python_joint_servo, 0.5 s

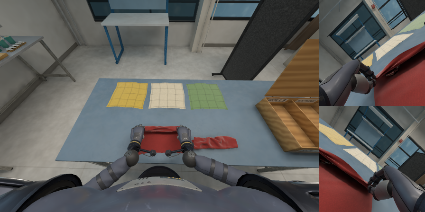R joints 0 38 -63 113 -51 -62 90, 396 -128 40, 47 1 -88, 88 1 47, 0, tips 16 43 122, 21 57 125, 4 55 124, -12 52 122, -28 54 109. L joints -14 26 -44 112 -54 -47 75, 400 110 40, 47 -2 -88, -88 4 -47, 0, tips 16 -43 123, 21 -56 125, 4 -56 124, -12 -52 122, -27 -53 110. Torso joints 834. Base. Head 0 54. Camera 123 0 715, 58 0 -81, 0 -100 0
right.servo_j([0.003, 0.665, -1.103, 1.971, -0.892, -1.082, 1.575])
right.gripper.move(0.000)
right.move_thumb(0.016, 0.043, 0.122)
right.move_index(0.021, 0.057, 0.125)
right.move_middle(0.004, 0.055, 0.124)
right.move_ring(-0.012, 0.052, 0.122)
right.move_little(-0.028, 0.054, 0.109)
left.servo_j([-0.248, 0.456, -0.759, 1.954, -0.938, -0.823, 1.305])
left.gripper.move(0.000)
left.move_thumb(0.016, -0.043, 0.123)
left.move_index(0.021, -0.056, 0.125)
left.move_middle(0.004, -0.056, 0.124)
left.move_ring(-0.012, -0.052, 0.122)
left.move_little(-0.027, -0.053, 0.110)
torso.move(0.834)
base.move(0.000, 0.000, 0.000)
head.move(0.000, 0.948)

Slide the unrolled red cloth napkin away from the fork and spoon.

right.servo_j([0.078, 0.668, -1.095, 2.004, -0.563, -1.127, 1.401])
right.gripper.move(0.001)
right.move_thumb(0.016, 0.048, 0.120)
right.move_index(0.021, 0.052, 0.123)
right.move_middle(0.004, 0.055, 0.123)
right.move_little(-0.028, 0.055, 0.109)
left.servo_j([-0.161, 0.471, -0.774, 1.987, -0.581, -0.958, 1.084])
left.move_thumb(0.016, -0.048, 0.121)
left.move_index(0.021, -0.051, 0.123)
left.move_middle(0.004, -0.055, 0.124)
base.move(0.000, 0.000, -0.001)
head.move(-0.002, 0.948)
